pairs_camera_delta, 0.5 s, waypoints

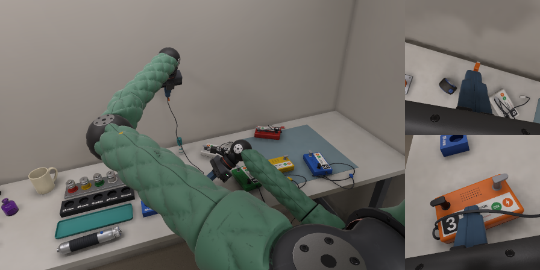R 6 201 1174, -72 67 19, -26 -51 82, 0. L -157 -184 1261, -13 52 84, 94 -21 27, 0. Camera 845, -8 -84 -54

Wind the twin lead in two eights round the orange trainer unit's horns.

R: position x=+1 y=+8 z=+4 rotation rx=+0.0 ry=+0.6 rz=-0.8 | L: position x=-57 y=-63 z=-83 rotation rx=-0.3 ry=+0.0 rz=+0.1 grip=+1
